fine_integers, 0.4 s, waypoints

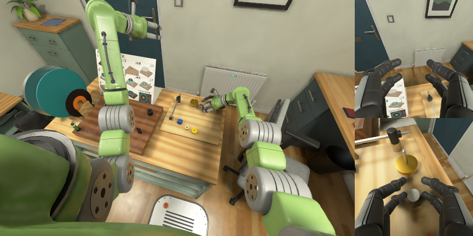R 719 5 39, 21 68 -70, 96 -29 0, 30, tips 18 -23 147, 18 23 147, -18 25 147, -18 -24 147. L 723 301 449, 87 -20 -45, -22 -97 0, 52, tips 18 34 146, 18 -34 147, -18 -35 147, -18 35 147. Base. Head 15 54. Camera 106 20 709, 57 15 -81, 26 -97 0
71919,490,3907,-20442,-15075,-8473,2975,1844,-2252,14663,1842,2323,14676,-1842,2530,14674,-1842,-2357,14694,72264,30091,44867,25604,-2858,15760,5246,1843,3401,14625,1842,-3445,14664,-1843,-3457,14671,-1842,3461,14685,0,0,0,2595,9417

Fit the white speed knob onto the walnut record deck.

71858,522,3810,-20440,-15067,-8448,0,1844,158,13594,1842,-1138,13058,-1842,-1284,12930,-1842,1296,12929,72254,30106,44868,25604,-2858,15760,5234,1843,3470,14625,1842,-3420,14663,-1842,-3425,14667,-1842,3478,14679,-2,-1,0,2594,9415
